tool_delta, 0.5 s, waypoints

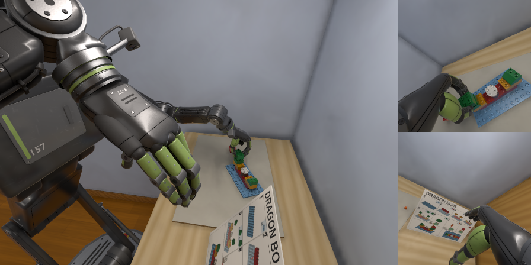R -64 210 218, 0 100 0, 91 0 -41, 96, tips 15 -12 123, 21 106 124, 4 106 125, -13 107 122, -28 104 102. L 173 549 685, 0 100 -2, -97 -1 -23, 26, tips 16 -25 124, 24 -66 125, 7 -65 125, -10 -43 56, -22 -42 50. Base. Camera 648, -1 54 84, 100 1 0

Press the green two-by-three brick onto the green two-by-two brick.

R500500500500500500500 L500501514500500500486t503470490i498514496m499516493r500500500l500500500 B500500500
